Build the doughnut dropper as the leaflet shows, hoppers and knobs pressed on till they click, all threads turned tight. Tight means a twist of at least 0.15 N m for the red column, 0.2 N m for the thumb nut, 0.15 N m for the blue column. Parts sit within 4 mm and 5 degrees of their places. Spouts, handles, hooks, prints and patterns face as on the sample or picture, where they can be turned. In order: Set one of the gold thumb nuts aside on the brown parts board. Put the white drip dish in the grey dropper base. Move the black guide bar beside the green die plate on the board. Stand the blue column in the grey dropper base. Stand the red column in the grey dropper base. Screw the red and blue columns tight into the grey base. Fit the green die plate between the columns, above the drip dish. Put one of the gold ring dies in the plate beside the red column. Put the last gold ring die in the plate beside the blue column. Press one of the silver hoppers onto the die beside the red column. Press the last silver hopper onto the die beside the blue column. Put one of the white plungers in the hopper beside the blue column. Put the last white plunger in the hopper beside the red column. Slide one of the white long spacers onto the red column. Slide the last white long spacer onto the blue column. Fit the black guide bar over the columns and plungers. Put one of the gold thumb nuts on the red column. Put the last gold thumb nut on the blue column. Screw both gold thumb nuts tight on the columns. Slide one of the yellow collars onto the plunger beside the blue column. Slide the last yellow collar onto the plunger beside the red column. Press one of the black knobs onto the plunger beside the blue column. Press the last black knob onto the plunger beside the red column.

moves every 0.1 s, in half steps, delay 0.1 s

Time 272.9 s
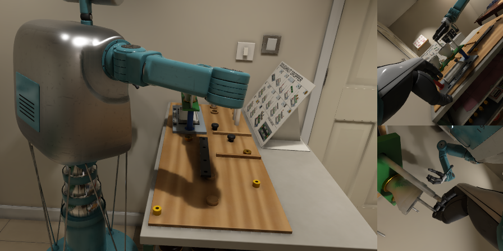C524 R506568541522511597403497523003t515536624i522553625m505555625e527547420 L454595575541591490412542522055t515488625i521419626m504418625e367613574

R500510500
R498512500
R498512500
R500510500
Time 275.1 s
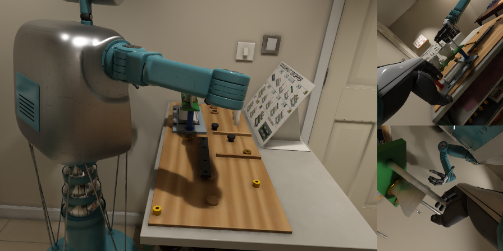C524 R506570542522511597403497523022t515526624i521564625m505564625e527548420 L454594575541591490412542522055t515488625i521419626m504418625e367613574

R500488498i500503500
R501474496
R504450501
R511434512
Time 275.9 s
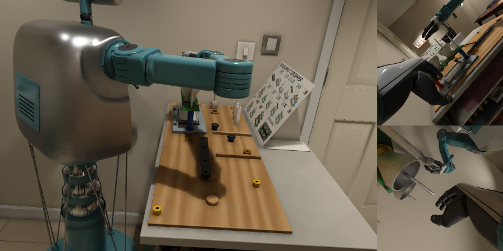C524 R513556552527511596404497528025t515526624i522567625m505566625e530543427 L454595575541591490412542522054t515488625i521419626m504418625e367613574

R550504592500512498500
R550506592500512500500
R550506592500512500500
R550508590500514498500
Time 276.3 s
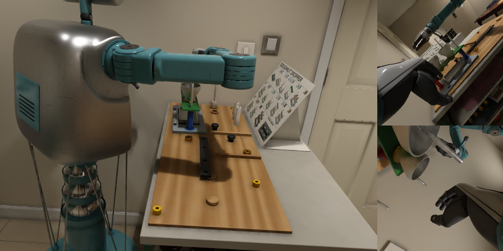C524 R524556571535511593407498536025t515526624i522567625m505566625e536543445 L454595575541591490412542522055t515488625i521419626m504418625e367613574

R550514590500514498500
R549522587500514498500
R541534572500512498500
R531546555500508500500
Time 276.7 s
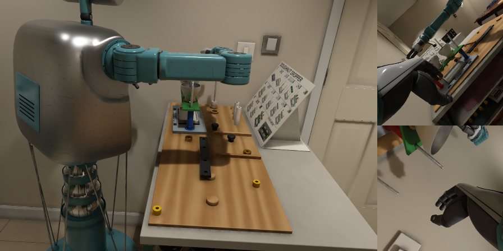C524 R534560590544510589410499544025t515526624i522567625m505566625e537545464 L454595575541591490412542522055t515488625i521419626m504418625e367613574

R521556537500506500500
R515562524
R508564513
R503562506
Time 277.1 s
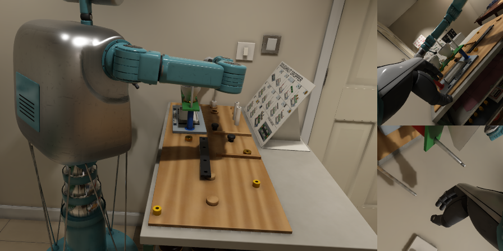C524 R539572598547510588412499547025t515526624i522567625m505566625e535555473 L454595575541591490412542522055t515488625i521419626m504418625e367613574

R502550502
R500536500
R500518500
hold
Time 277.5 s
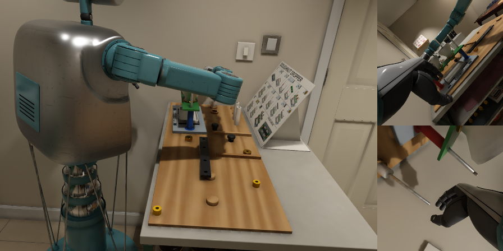C524 R539581598547510588412499547025t515526624i522567625m505566625e533564474 L454594575541591490412542522055t515488625i521419626m504418625e367613574

hold
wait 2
R498512500498498500500
R496524499
R498538500
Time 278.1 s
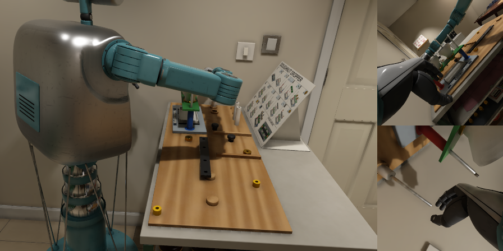C524 R539583598547511588412500547025t515526624i522567625m505566625e533564474 L454594575541591490412542522055t515488625i521419626m504418625e367613574

R500546500
R500540500
R500530500
R498516500
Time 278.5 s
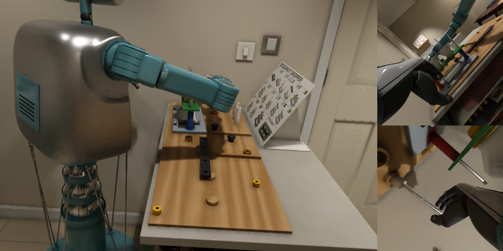C524 R539591598546511588412500547025t515526624i522567625m505566625e531570475 L454595575541591490412542522055t515488625i521419626m504418625e367613574

hold
R500500500
hold
hold
Rt500506500i500495500m500495500
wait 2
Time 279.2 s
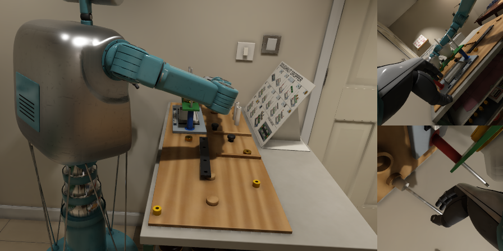C524 R538593598546511588412500547021t515529624i522565625m505564625e530572475 L454594575541591490412542522055t515488625i521419626m504418625e367613574

Rt500505500i500495500m500495500
Rt500504500i500495500m500495500
Rt500504500i500495500m500495500
Rt500505500i500495500m500495500
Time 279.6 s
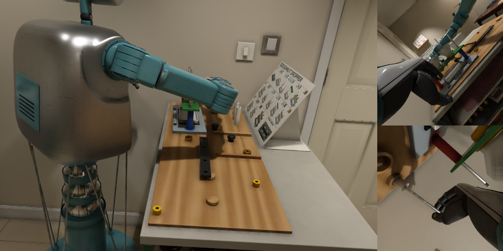C524 R538593598547511588412500547009t515535624i522559625m505558625e530572475 L454595575541591490412542522055t515488625i521419626m504418625e367613574

Rt500505500i500495500m500495500
Rt500500499m500499500
Rt501505498i499497499m500499499
Rt501510496i499495497m500498498
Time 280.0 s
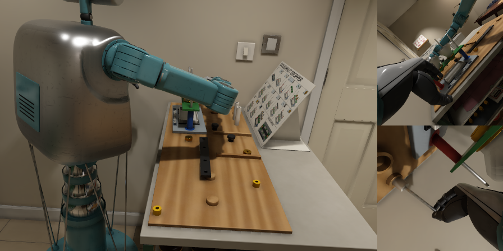C524 R538593598547511588412500547005t515535625i522556626m505555626e530572475 L454595575541591490412542522055t515488625i521419626m504418625e367613574

Rt501514496i499494497m500497498
R500492500
R500480500i499493497m500496498
R500456500t501511496
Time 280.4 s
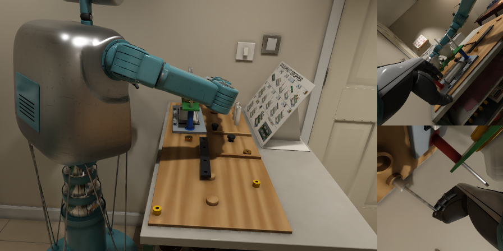C524 R538592598547511588412500547003t515537624i521556625m504556625e531571475 L454595575541591490412542522055t515488625i521419626m504418625e367613574

R500432500
R500412500
R500402500
R498400498
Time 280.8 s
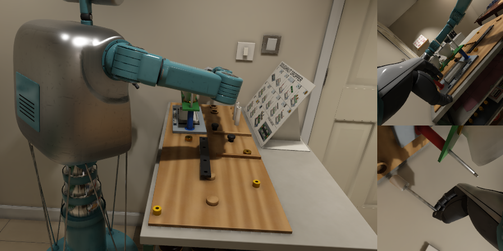C524 R538579598547510588412500547003t515537624i521556625m504556625e534562474 L454594575541591490412542522055t515488625i521419626m504418625e367613574

R493400495
R484404486500502500500
R473410474500504500500
R458422466500512500500
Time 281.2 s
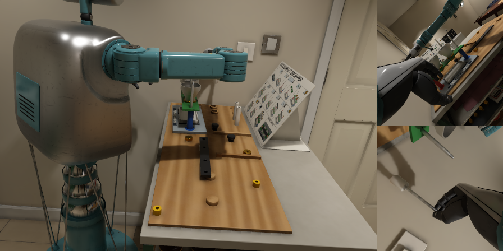C524 R537558597547511588412500547003t515537624i521556625m504556625e536543472 L454595575541591490412542522055t515488625i521419626m504418625e367613574

R447436458500526500500e496440467
R434454449500534500500e495454477
R425470439500536500500e492460487
R420474433500538500500e492466503
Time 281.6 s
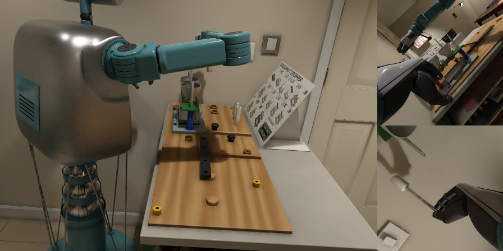C524 R524543586563511577423500564003t515537624i520556625m504555625e535528465 L454594575541591490412542522055t515488625i521419626m504418625e367613574

R418480432500538500500e489466523
R424488437500534498500e482462542
R437504447500528500500e481470550
R458516464500520500500
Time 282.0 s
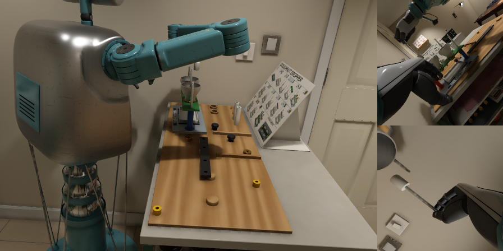C524 R510540572579510560440500580003t515537624i520556625m504555625e533522470 L454594575541591490412542522055t515488625i521419626m504418625e368613574

R482526485
R494524497t500511497
hold
hold
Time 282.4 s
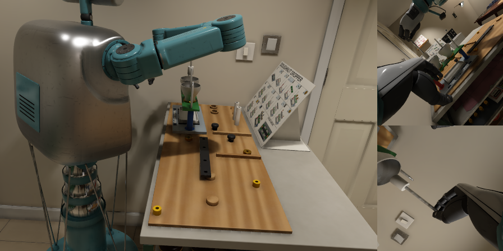C524 R505544567584510553447500585003t515537624i520556625m504555625e531522476 L454595575541591490412542522055t515488625i521419626m504418625e368613574

hold
hold
hold
R500500500
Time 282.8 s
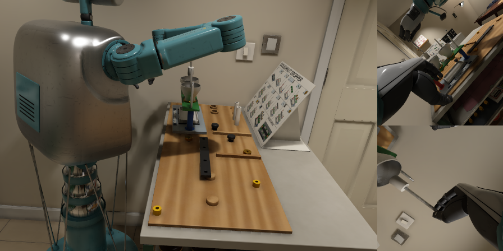C524 R505545567584510553447500585003t515537624i520555625m504555625e531522476 L454594575541591490412542522055t515488625i521419626m504418625e368613574

hold
hold
R498512500498500500500
R496528499
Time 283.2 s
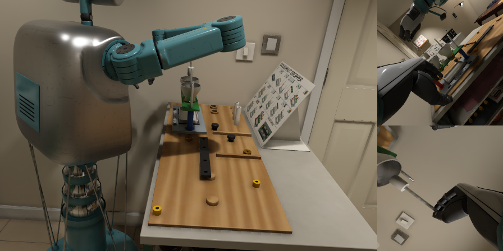C524 R505545567584510553447500585003t515537624i520555625m504555625e531522476 L454595575541591490412542522055t515488625i521419626m504418625e368613574

R496542499
R498550500
R500544500e502524512
R500534500e498514512
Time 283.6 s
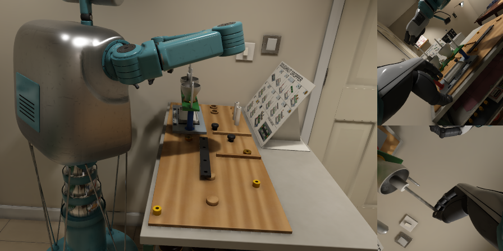C524 R504553567584511553447501585003t515537624i520555625m504555625e532527479 L454595575541591490412542522055t515488625i521419626m504418625e368613574

R500518500e499510506
hold
hold
hold
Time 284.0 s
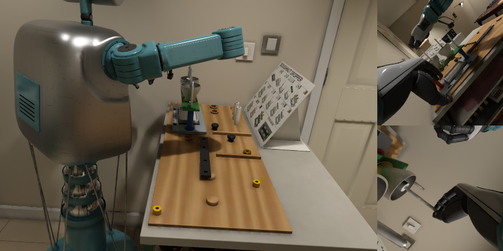C524 R504557567584510553447501585003t515537624i520555625m504555625e532530480 L454594575541591490412542522055t515488625i521419626m504418625e367613574

hold
R500500500
R498504500
R498510502
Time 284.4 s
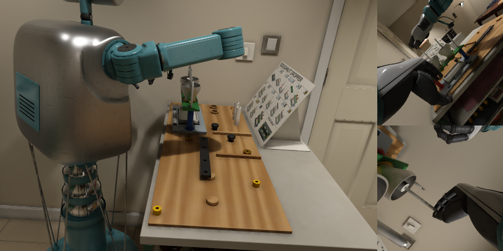C524 R504557567584511553447501585003t515537624i520555625m504555625e532530480 L454595575541591490412542522055t515488625i521419626m504418625e367613574

R500512502498500498500
R502512500
R500510500
R500510500
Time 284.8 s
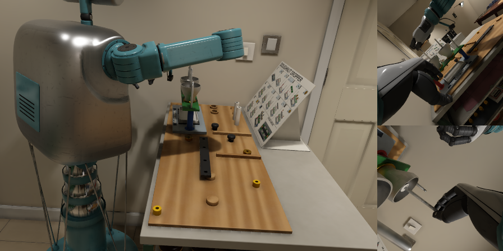C524 R504560567584510553447502585003t515537624i520555625m504555625e532531481 L454595575541591490412542522055t515488625i521419626m504418625e367613574

R500510500
R500510500
R500510500
R500510500
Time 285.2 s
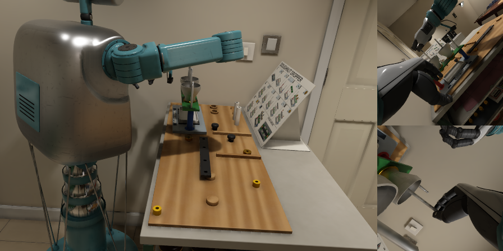C524 R504562567584510553447502585003t515537624i520555625m504555625e532533482 L454595575541591490412542522055t515488625i521419626m504418625e367613574

R502510500
R502512502
R502512502
R500510500
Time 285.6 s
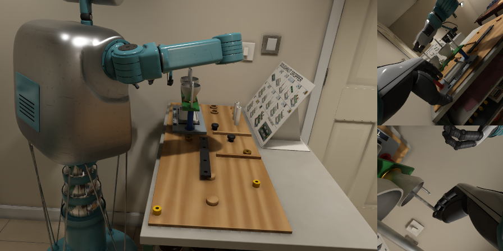C524 R504564568584510553447502585003t515537624i520555625m504555625e533535482 L454594575541591490412542522055t515488625i521419626m504418625e367613574

R500510500t500511496i500494498
R500510500
R500510500
R500510500e502500500
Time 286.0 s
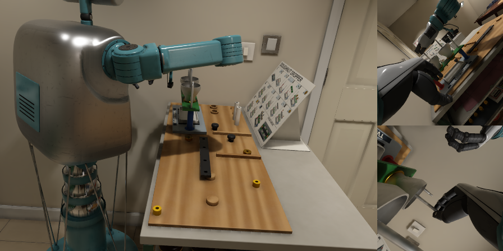C524 R504567568584510553447502585003t515537624i521556625m504556625e533537482 L454595575541591490412542522055t515488625i521419626m504418625e367613574

R500510500e497500506
R500510500
R500510500
R500510500
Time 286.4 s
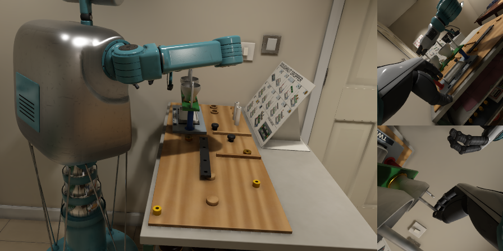C524 R504569568584510553447502585003t515537624i521556625m504556625e533537483 L454595575541591490412542522055t515488625i521419626m504418625e368613574

R500510500
R500508500
R500506500
R500504500
